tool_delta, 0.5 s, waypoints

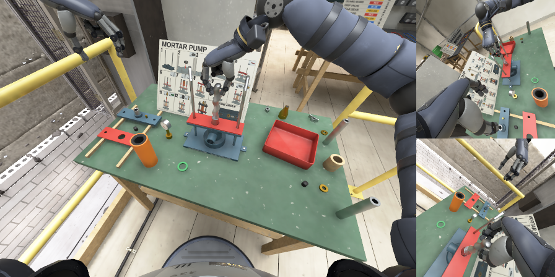R 26 260 399, 1 100 0, -95 1 32, 16, tips 15 30 124, 24 60 125, 6 62 125, -10 43 56, -22 41 51. L -279 171 435, 0 100 0, -94 0 -34, 69, tips 15 -5 125, 24 -88 126, 6 -88 126, -10 -40 66, -21 -39 60. Base. Camera 1262, 0 77 64, 100 0 0

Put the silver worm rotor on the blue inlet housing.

R501500507500500500485t501521493i497490496m500489495r500500500l500500500 L501500500500500500501t500500500i500500500m500500500r500500500l500500500 B500500500
